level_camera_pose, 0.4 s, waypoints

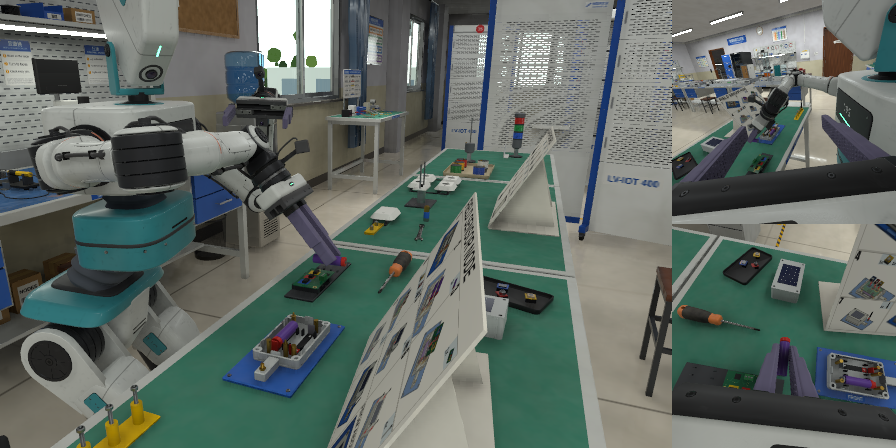R -9 328 874, 60 77 -20, -32 0 -95, 17. L -190 106 1181, 2 16 -99, -100 -4 -3, 128. Base. Camera 427, 0 29 96, 100 -1 0
R498582469560577480468500405017 L453526545502516401400496497128 B500500500

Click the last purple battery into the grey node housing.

R495582454542578453426500433000 L452526545
